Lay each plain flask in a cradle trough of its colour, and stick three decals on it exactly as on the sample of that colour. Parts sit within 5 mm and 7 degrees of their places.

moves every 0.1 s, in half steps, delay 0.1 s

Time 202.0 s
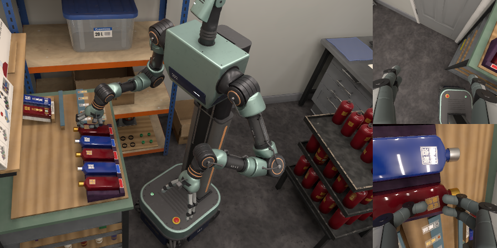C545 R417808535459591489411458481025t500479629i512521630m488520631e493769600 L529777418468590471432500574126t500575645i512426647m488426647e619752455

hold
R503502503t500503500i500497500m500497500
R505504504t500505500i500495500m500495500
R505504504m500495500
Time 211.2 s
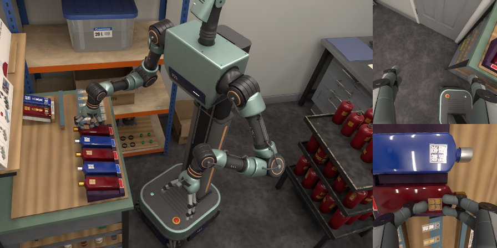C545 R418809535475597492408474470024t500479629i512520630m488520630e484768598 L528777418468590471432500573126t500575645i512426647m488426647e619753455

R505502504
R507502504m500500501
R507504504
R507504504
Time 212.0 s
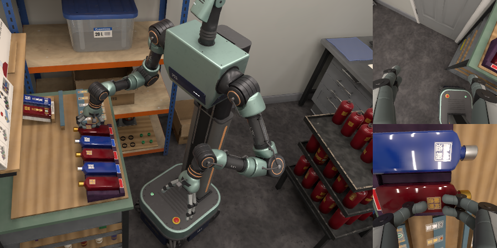C545 R419810536475596492408474471025t500478629i512520631m488520631e486768600 L528777418468590471432500574126t500575645i512426647m488426647e619753455

hold
R499502502503492499500
R497500503504486499500
R497500503506482502500m500501500
R496500501506480502500
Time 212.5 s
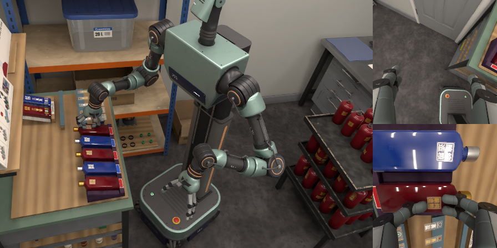C545 R419810536475597493409474467025t500478629i512520631m488520631e485768600 L528777418468590471432500574126t500575645i512426647m488426647e619753455

R498500499504480499500i500501500
R498500499504480499500
R496500499504484501500i500502501
R496500499504488501500
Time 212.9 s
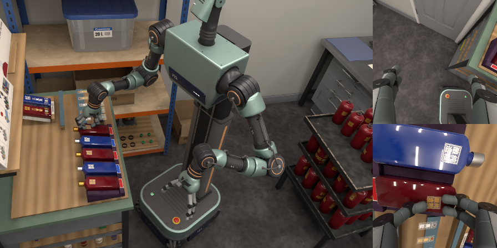C545 R419810536476597492416475452025t500478629i512520630m488520630e484767599 L528777418468590471432500574126t500575645i512426647m488426647e619753455

R498500499m500501501
R498500499
Ri500502501
Rt500500501
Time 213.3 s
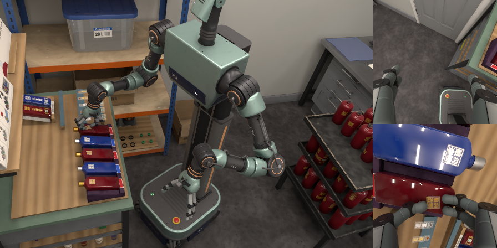C545 R418810536475597493419475448025t500478629i512520630m488520630e484768598 L528777418468590471432500574126t500575645i512426647m488426647e619753455

hold
hold
R499500497498502499500
R499500496498506499500
R499500496498512499500i500502501m500501501
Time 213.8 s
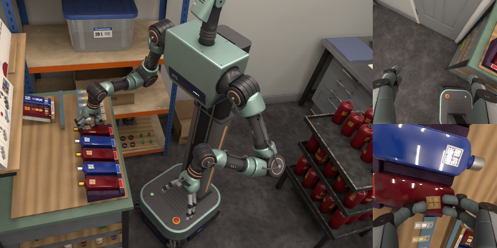C545 R418809535476597493418475448025t500478630i512521630m488520630e484768598 L529777418468590471432500574126t500575645i512426647m488426647e619753455

R499500496496516499500
R497500497494518500500
R497500497494518500500
R496500499494520498500
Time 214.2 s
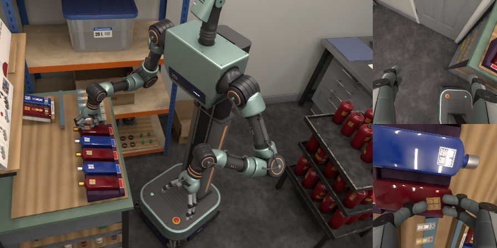C545 R418809534475597493413475457025t500478630i512521631m488520631e484768597 L528777418468590471432500574126t500575645i512426647m488426647e619753455

R496500499496518499500i500501501m500501501
R496500501496516499500
R497500501496512499500
R495500503498508499500i500500501
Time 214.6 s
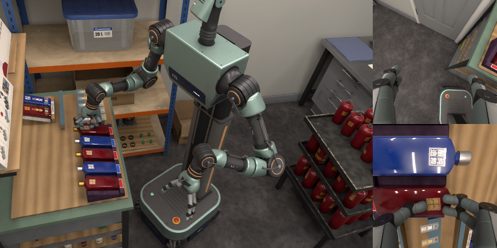C545 R417809534475597493409474469025t500478630i512521631m488520631e484768596 L528777418468590471432500574126t500575645i512426647m488426647e619753455

hold
hold
hold
Rt500500499
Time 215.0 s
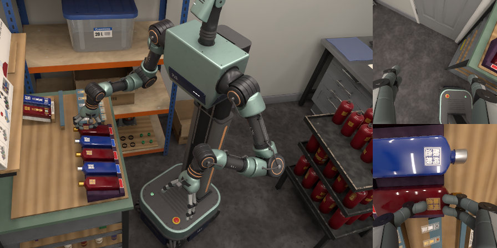C545 R417809534475597493407474472025t500478629i512521631m488521631e483768596 L528777418468590471432500574126t500575645i512426647m488426647e619753455

R501502503
R503502503
hold
Rm500501500
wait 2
R503500503
R503498503t500500501m500499500
R503494503498500506500
